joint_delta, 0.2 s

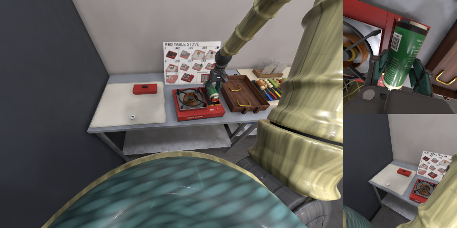R joints 147 22 -15 112 -19 -31 1, 634 -483 118, 0 -1 -100, -16 -99 1, 64. Torso joints 614. Head -17 53. Camera 121 -23 654, 58 -18 -80, -30 -95 0

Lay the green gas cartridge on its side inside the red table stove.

R484498499500500516504491
